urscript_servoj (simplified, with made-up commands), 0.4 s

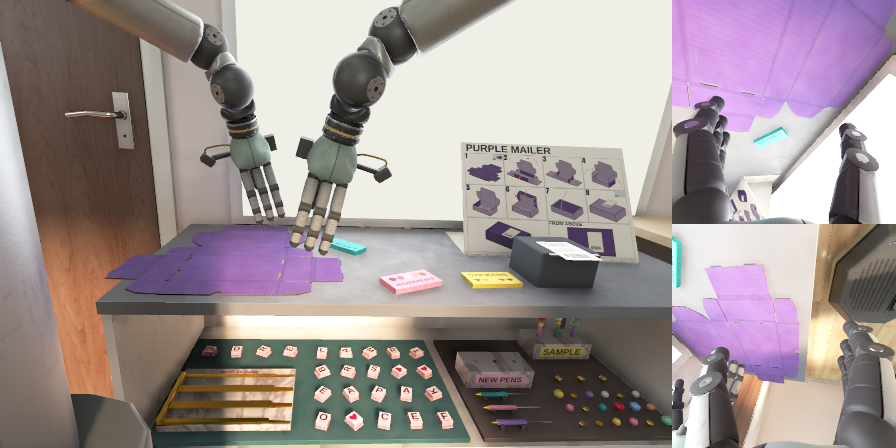R joints 53 50 -94 108 -41 -29 -52, 432 -153 864, 19 28 -94, -98 0 -20, 126, tips 0 -75 145, 23 74 147, 0 74 147, -23 74 147. L joints 59 7 -88 60 -49 -30 -35, 614 -40 860, 31 -17 -94, 92 32 24, 126, tips 0 76 145, 23 -74 147, 0 -74 147, -23 -74 147. Torso joints 902. Base. Camera -163 -166 1029, 96 -4 -28, -4 -100 4
right: servoj([0.9256, 0.8795, -1.6407, 1.8885, -0.7225, -0.4987, -0.9102])
right: rq_move(0)
right: set_thumb([0.000, -0.075, 0.145])
right: set_index([0.023, 0.074, 0.147])
right: set_middle([0.000, 0.074, 0.147])
right: set_ring([-0.023, 0.074, 0.147])
left: servoj([1.0346, 0.1253, -1.5414, 1.0475, -0.8529, -0.5248, -0.6134])
left: rq_move(0)
left: set_thumb([0.000, 0.076, 0.145])
left: set_index([0.023, -0.074, 0.147])
left: set_middle([0.000, -0.074, 0.147])
left: set_ring([-0.023, -0.074, 0.147])
set_torso([0.902])
set_base([0.000, 0.000, 0.0000])

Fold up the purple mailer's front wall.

right: servoj([0.9243, 0.8795, -1.6413, 1.8874, -0.7202, -0.4987, -0.9122])
left: servoj([1.1818, 0.1054, -1.7328, 0.9209, -1.0470, -0.2148, -0.7178])
